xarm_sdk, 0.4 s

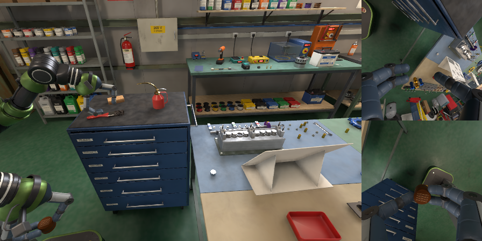R 400 -203 367, 0 0 -100, -86 -50 0, 23, tips 0 -21 130, 12 19 130, -12 19 130. L 505 181 464, 43 -4 -90, 83 41 38, 44, tips 0 31 129, 12 -30 131, -12 -30 131. Base. Camera 685 -463 802, 14 82 -56, 98 -18 -2
right.set_servo_cartesian([400.0, -202.5, 367.4, 179.9, 0.1, -59.8])
right.set_gripper_position(153)
right.move_thumb(0.0, -20.9, 129.9)
right.move_index(11.5, 19.3, 129.8)
right.move_middle(-11.5, 18.6, 130.4)
left.set_servo_cartesian([504.5, 180.6, 464.3, 157.3, 12.3, 111.1])
left.set_gripper_position(297)
left.move_thumb(0.0, 31.0, 129.2)
left.move_index(11.5, -29.8, 130.7)
left.move_middle(-11.5, -30.4, 130.6)
base.move(0.0, 0.0, 0.0)

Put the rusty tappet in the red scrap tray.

right.set_servo_cartesian([396.5, -200.7, 369.2, 180.0, 0.0, -59.8])
right.set_gripper_position(53)
right.move_thumb(0.0, -15.7, 127.8)
right.move_index(11.5, 15.5, 128.0)
right.move_middle(-11.5, 13.6, 128.2)
left.set_servo_cartesian([500.7, 182.6, 465.6, 157.2, 12.5, 111.1])
left.set_gripper_position(298)
left.move_thumb(0.0, 31.3, 129.4)
left.move_index(11.5, -29.7, 130.8)
left.move_middle(-11.5, -30.1, 130.5)
base.move(10.7, -4.3, 0.6)
